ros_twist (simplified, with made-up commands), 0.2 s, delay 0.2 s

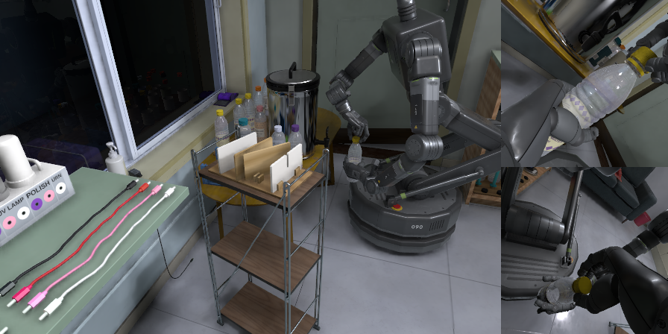R 268 72 547, 0 -1 -100, -90 44 0, 29, tips 13 23 125, 25 66 125, 6 68 125, -10 43 56, -22 42 51. L 262 35 419, -18 -98 0, -98 18 0, 33, tips 17 -19 125, 24 -78 128, 3 -57 120, -14 -61 120, -28 -92 108. Base. Camera 537 1562 1278, 13 -85 -51, -99 -11 -6

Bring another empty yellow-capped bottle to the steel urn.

right_twist: {linear: {x: -0.002, y: 0.002, z: 0.001}, angular: {x: 0.00, y: 0.00, z: -2.06}}
right_gripper: {position: 0.036}
right_thumb: {thumb_x: -0.001, thumb_y: 0.006, thumb_z: 0.004}
right_index: {index_x: -0.005, index_y: 0.002, index_z: 0.005}
right_middle: {middle_x: 0.005, middle_y: 0.003, middle_z: 0.000}
right_ring: {ring_x: 0.000, ring_y: 0.000, ring_z: 0.021}
right_little: {little_x: -0.001, little_y: -0.002, little_z: 0.013}
left_twist: {linear: {x: 0.026, y: 0.001, z: -0.002}, angular: {x: 0.00, y: 0.00, z: 0.67}}
left_gripper: {position: 0.018}
left_thumb: {thumb_x: 0.000, thumb_y: 0.000, thumb_z: 0.000}
left_index: {index_x: 0.000, index_y: 0.000, index_z: 0.000}
left_middle: {middle_x: 0.000, middle_y: 0.000, middle_z: 0.000}
left_ring: {ring_x: 0.000, ring_y: 0.000, ring_z: 0.000}
left_little: {little_x: 0.000, little_y: 0.000, little_z: 0.000}
cmd_vel: {linear: {x: 0.000, y: 0.000}, angular: {z: 0.00}}
